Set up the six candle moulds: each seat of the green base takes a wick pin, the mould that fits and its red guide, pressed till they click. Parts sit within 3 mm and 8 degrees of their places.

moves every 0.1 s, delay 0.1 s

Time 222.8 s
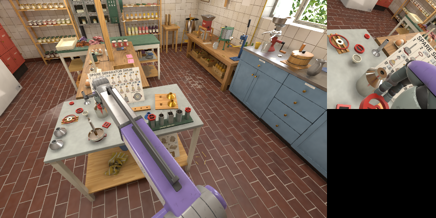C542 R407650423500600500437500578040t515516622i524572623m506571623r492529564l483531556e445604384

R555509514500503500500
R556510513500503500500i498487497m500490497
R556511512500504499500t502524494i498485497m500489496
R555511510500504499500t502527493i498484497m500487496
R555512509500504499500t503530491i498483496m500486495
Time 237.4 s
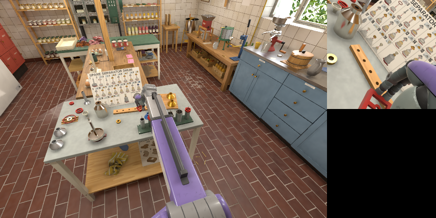C542 R465669440500600500439500579040t515517622i524573623m507573623r492528564l483531557e491620396

R555491501500512499500
R555492500500512499500
R555494499500512499500
R555495498500512499500
R555499498500512499500
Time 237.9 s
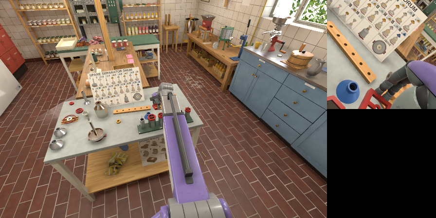C542 R493666441501600500458500591040t515517622i524573623m507573623r492528564l483531557e511617392

R553502498500511500500
R542507498500509500500
R530510498500507499500
R515507499
R506502499
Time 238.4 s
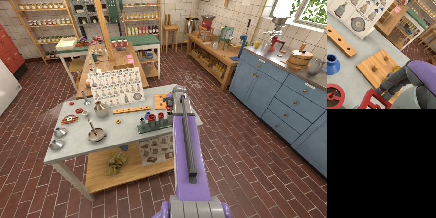C542 R512669440501600500471500596040t515517622i524573623m507573623r492528564l483531557e524620389

hold
hold
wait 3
R499500500
hold
hold
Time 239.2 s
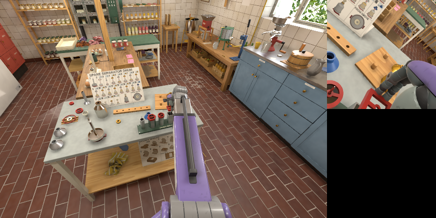C542 R512669440501600500471500596040t515517622i524573623m507573623r492528564l483531557e523620389

hold
R500505500
R500511500
R500514500
R501514499
R501516499
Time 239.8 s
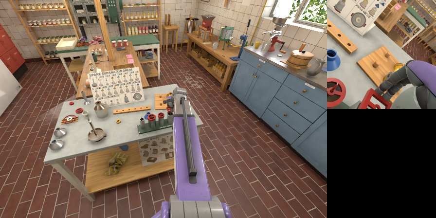C542 R512674440501600500471500596040t515517622i524573623m507573623r492528564l483531557e523624390

R500518499
R500516500501500500500
R500514500
R500511499
R500510499
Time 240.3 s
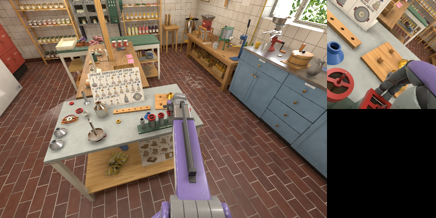C542 R512682440501600501471500596040t515517622i524572623m507573623r492528564l483531557e524631389

R500508499
hold
R500502500
R500499500
R500499500
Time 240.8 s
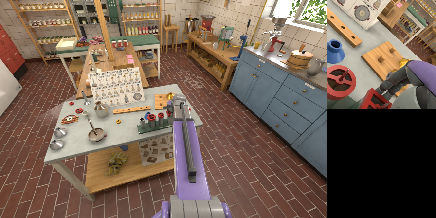C542 R512683441501600501471499596040t515517622i524572623m507573623r492528564l483531557e524631390

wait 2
Rt502516497i499492499m499492498
Rt500501500i500501500m500501500r500500501
Rt500499500r500500501
Ri500501500r500500499
Rt500500499m500501500r500500499
Rt500499500i500501500
Rt500496500i500505500m500505500r500500501
Rt500493500i500509500m500509500r499501506l499501504
Rt500495500l500500506
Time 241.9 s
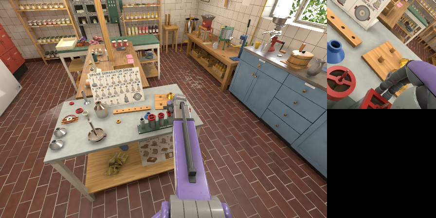C542 R512682440501600501471500596050t515513622i524577623m507577623r492528565l483531557e524631389

Rt500499500r499502510l500500510
R500494499t500502500r500501504l500500506
R500485499r500501503l500501504
R500475499r500501503l500501502
R500466500t500501500l500501502
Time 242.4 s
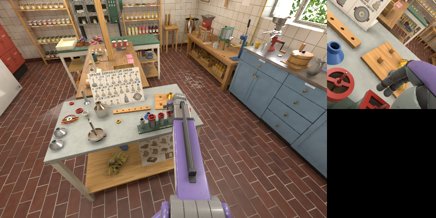C542 R512679440501600501471499596058t515511622i524583623m507584623r492530575l482532566e523626389

R500466500l500501502
R500472499r500501501l500500503
R501482499l500500503
R501491500l500500501
Rl500500501
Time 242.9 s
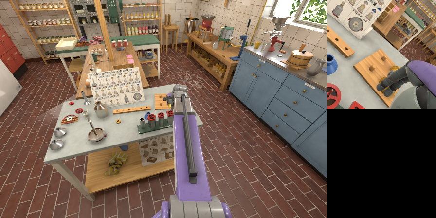C542 R512665440501600501471499596057t515512622i524583623m507584623r492531578l482532570e524617389

hold
hold
B501501500
B505505500
B510510500
B515516500
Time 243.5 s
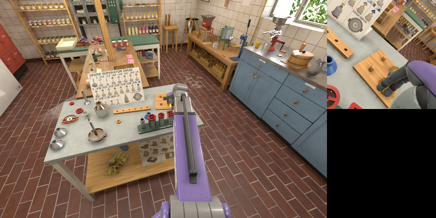C542 R511665441501600501471499596057t515512622i524583623m507584623r492532578l482532570e521617390

B521521500
B526525500
B530529500
B534534500
B538538500
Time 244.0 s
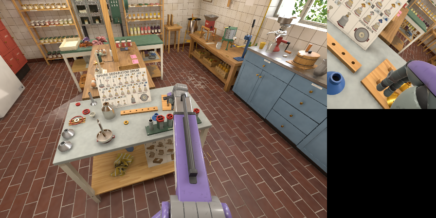C542 R508664442501600501472499596057t515512622i524583623m507584623r492532578l482532570e515615391

B542541500
B544543500
B546546500
B548547500
B550549500
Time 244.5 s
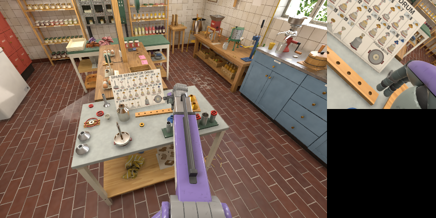C543 R505666441501600501472500596057t515512622i524583623m507584623r492532578l482532570e511617391

B550550500
B550550500
R500499499 B550548500
B548547501
B546546501
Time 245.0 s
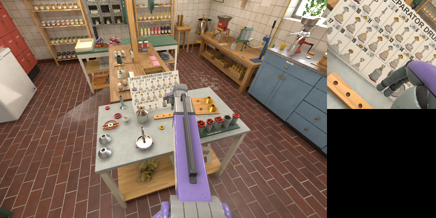C542 R503664441501600501470500595057t515512622i524583623m507584623r492532578l482532570e511616391

B544544500
B542541500
B539538500
B535534500
B530529500
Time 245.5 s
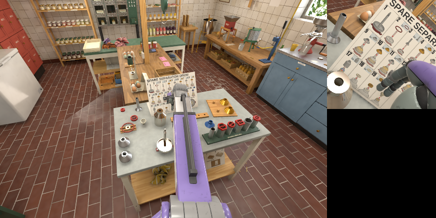C541 R504665444501600501473500596057t515512622i524583623m507584623r492532578l482532570e512617393

B525525500
B520520500
B516516500
B510510500
B505505500
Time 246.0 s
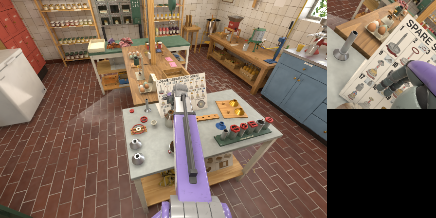C542 R510662438501600501472500596057t515512622i524583623m507584623r492532578l482532570e520613387

hold
hold
R486500501i500499500m500499500
R470501502t500501500
R455503504t501508499i499496500m499496499r500499498l501500499
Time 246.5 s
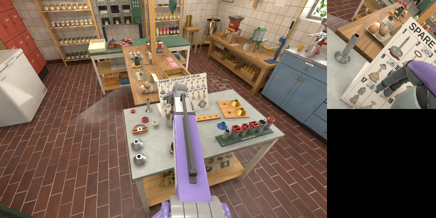C542 R509663443501600501472500596057t515512622i524583623m507583623r492532578l482532570e518614392

R447504506t500501500i500498500m500499500r499500500l500500501
R445506509t500503500i500498500m500498500l500500501
R445507512t500510499i500494500m500494500r500499497l501500498
R446509514500500501500t500499500i500499500m500499500r501500500l501500501
R446511515i500502500m500501500
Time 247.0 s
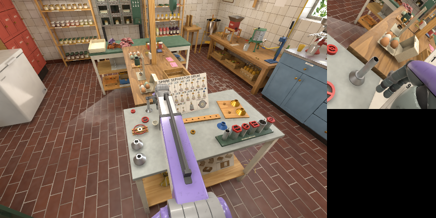C542 R482666448501600501472500596043t515520621i524578623m506578623r491531577l482532569e495617398

R447513518r500500501
R448514520
R450515522
R452517523500500501500
R454520525
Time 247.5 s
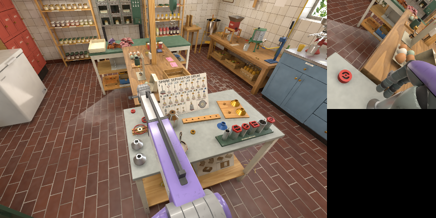C542 R455674458501600500473500596052t515514622i524581623m507581623r491531579l482532571e472624410

R456522527
R459526527
R463529525
R474530520
R485527512
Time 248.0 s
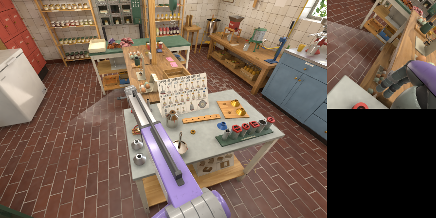C542 R433688472501600499473501596052t515514622i524581623m507581623r491531579l482532571e453636424

R494516505
hold
Rr500500499
hold
hold
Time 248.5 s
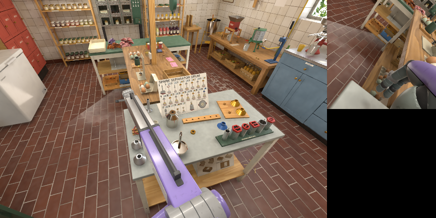C542 R430694474501600500473500596052t515514622i524581623m507581623r492531578l482532571e452640425

hold
hold
R502499500
hold
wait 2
R507498499
